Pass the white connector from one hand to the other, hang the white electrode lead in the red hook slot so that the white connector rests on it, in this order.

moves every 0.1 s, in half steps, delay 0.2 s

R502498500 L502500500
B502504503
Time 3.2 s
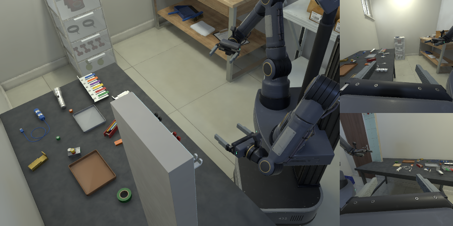C546 R546757590442507419418496557110e610687609 L538750458444507582582515555110e609681433

B507513509
B513525518
B519537526
L498500494 B523547533
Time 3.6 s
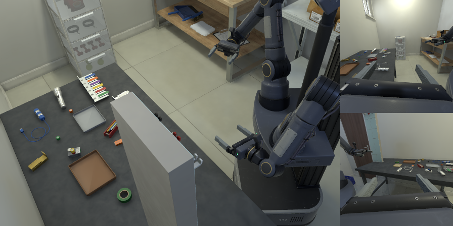C546 R544757586444507418417496556110e608687607 L538750454442507581581515556110e609681431

R498500496 B526553537
R500500498 B528556539
B527554538
B525551536
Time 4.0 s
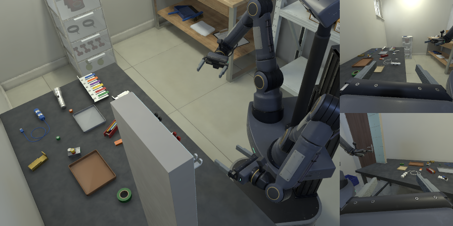C546 R529757561451507413413496549110e590687586 L534750428436507576576515563110e607681411

B521543530
B516532522
B510520514
hold
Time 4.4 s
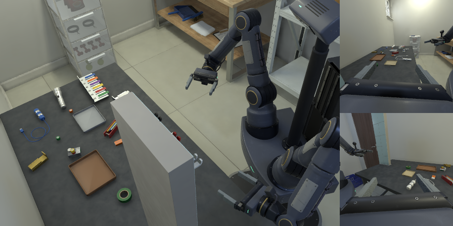C546 R513757526461507408408496539110e572687561 L532750395428507569569515571110e607681388

hold
hold
hold
hold
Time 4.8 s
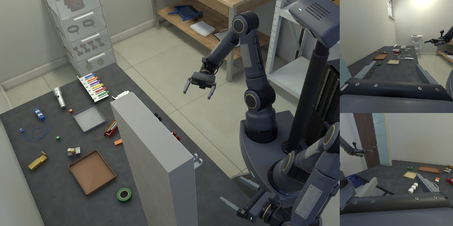C546 R511757522462507408407496537110e568687554 L533750391427507568568515572110e607681383

hold
hold
R487506500503506497495
R470512502506512493486
R452520501511518491500
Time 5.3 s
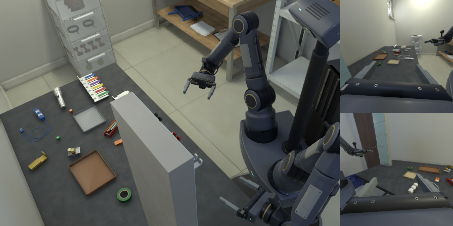C546 R511757521462507408407496537110e568687554 L533750391427507568568515572110e607681383

R441526502514522487476
R432530503515526484500
R429532507515528484491
R429532507517528484500
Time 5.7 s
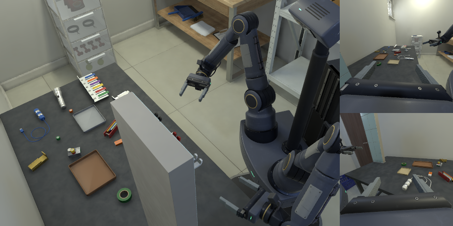C546 R502761521453516413412499548086e568687554 L533750391427507567568515572110e607681383

R430532505517528484490
R430532505517530484500
R429532507517530484490
R429532509518528482500
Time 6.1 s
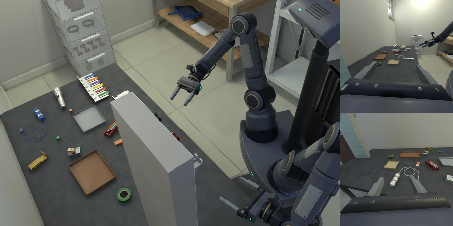C546 R486768522440532426423503564067e566687553 L533750391427507567568515572110e607681383

R431532507517528484489
R430536505517528484500
R435540502515524485495
R443546496511518491500
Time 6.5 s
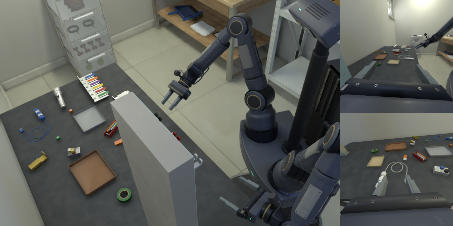C546 R473775523433546442436503577050e561688553 L533750391427507567568515572110e607681383

R453552490508512494495
R460556486
R463556483
R475548486500502500500
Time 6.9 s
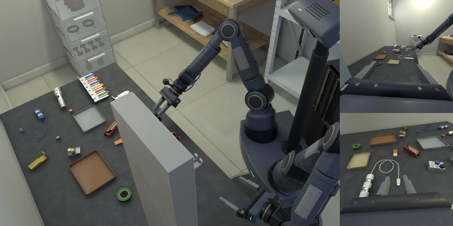C546 R459786523429557458449500586036e551693555 L533750391427507567568515572110e607681383

R482532491
R491516495
hold
hold
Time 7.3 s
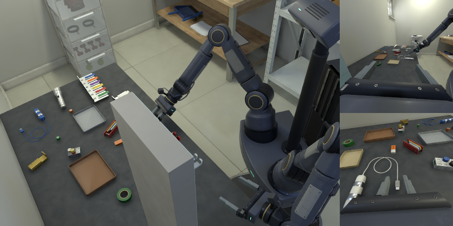C546 R453795520429558459450500587036e541701557 L533750391427507567568515572110e607681383

hold
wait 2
R504496499
hold
hold
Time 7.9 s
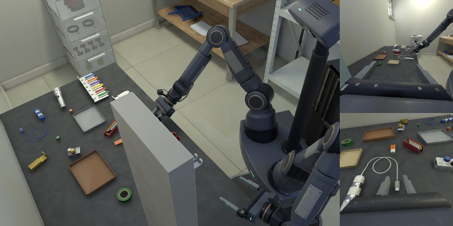C546 R452797519429557459450500587036e540701557 L533750391427507568568515572110e607681383

hold
hold
R500502500500502500500
R498508499500504500500e493508502
R498510499500506500500e491508502
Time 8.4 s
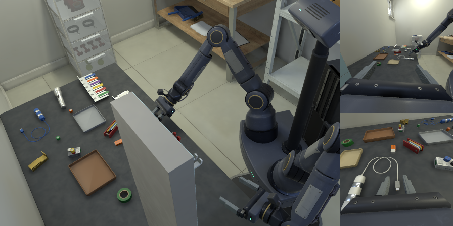C546 R452796519429557459450500587036e540701557 L533750391427507568568515572110e607681383

R498510501500506500500
R498510501500506500492
R498510499500506500500
R499508498
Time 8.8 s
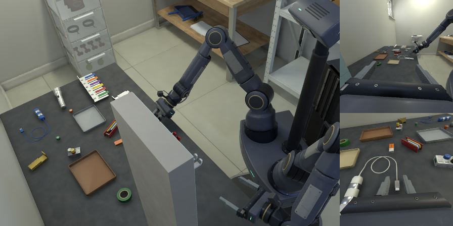C546 R451798519428557462453500588036e539702557 L533750391427507568568515572110e607681383

R499508498
R498508499
R498506499
R498504499
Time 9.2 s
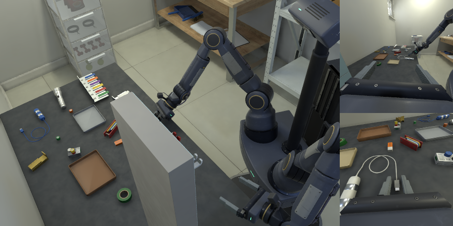C546 R451801519427558464456500590028e536703555 L533750391427507568568515572110e607681383

R499504498
R498506499
R498508499
R502498501
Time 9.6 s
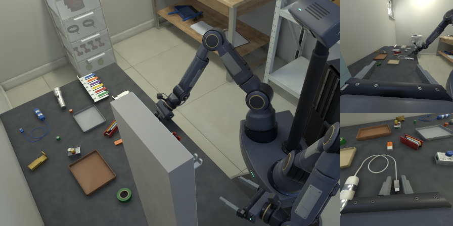C546 R450802519427557464456500590028e535704555 L533750391427507568568515572110e607681383

hold
hold
hold
hold
hold
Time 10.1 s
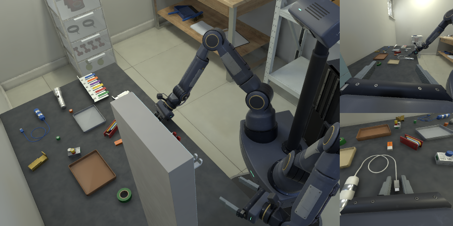C546 R450802519427558464456500590028e535704555 L533750391427507568568515572110e607681383

R502498501500500500482
hold
hold
hold
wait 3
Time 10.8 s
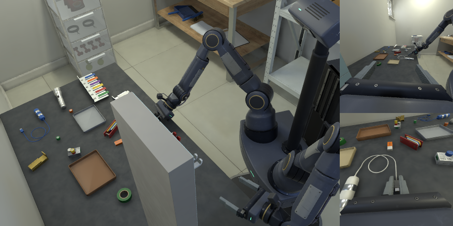C546 R450802519427558464456500590014e535704555 L533750391427507568568515572110e607681383

R502498501500500500496
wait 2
R501496498 L502496501
R501488498e498490499 L502490501e500490500
R502476501e498480499 L502478501e499478498
R502466501e498468501 L502468501e499468498
R502460501e500462500 L502458501e500460500
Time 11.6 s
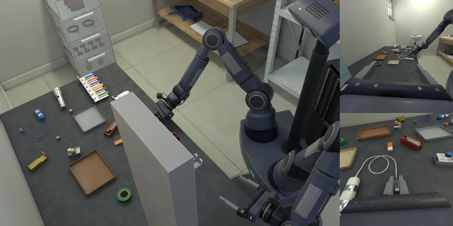C546 R450800519427558464456500590013e535703555 L533748391427507567568515572110e607680383

R502450501e504456501 L502450499e503456505
R502446501e506452500 L502446499e504454507
R502448501e504454499 L502448501e502456507
R500456500e500458500 L502456501e500458500
